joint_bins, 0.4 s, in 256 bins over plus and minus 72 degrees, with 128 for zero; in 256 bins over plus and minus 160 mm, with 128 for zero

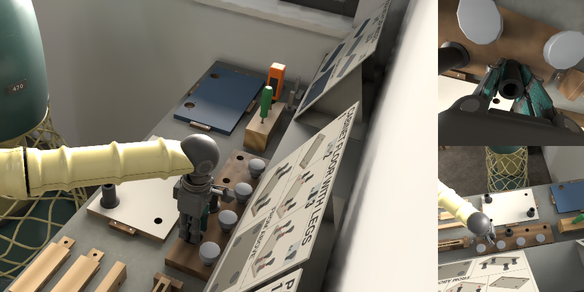R joints 96 21 81 80 97 84 -137, 847 14 54, 0 0 -100, 27 -96 0, 30. Torso joints 548. Camera 1275 -552 894, -43 64 -63, 79 61 9

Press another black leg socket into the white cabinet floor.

130 129 129 130 130 130 129 1 128
